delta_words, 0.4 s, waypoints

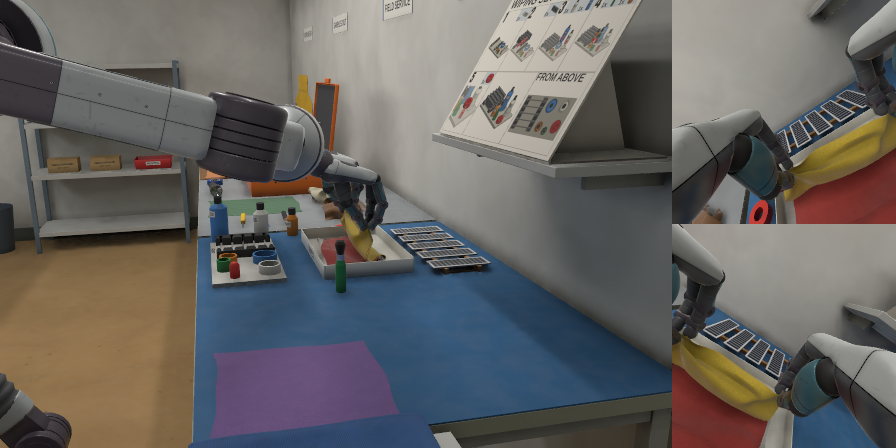R 65 344 1373, 23 97 5, 95 -24 20, 0, tips 18 48 153, 30 62 154, 6 64 155. L 28 345 1565, 23 97 4, -95 23 -20, 0, tips 23 -41 153, 30 -63 154, 6 -60 154. Base. Camera 455, 0 25 97, 100 2 0

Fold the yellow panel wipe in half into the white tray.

R right 28 up 11 away 6 tipleft 1t504508498i500495498m500497499 L right 25 up 11 away 6 tipleft 1 close 1t500493498i500503498m500503498 B500500500
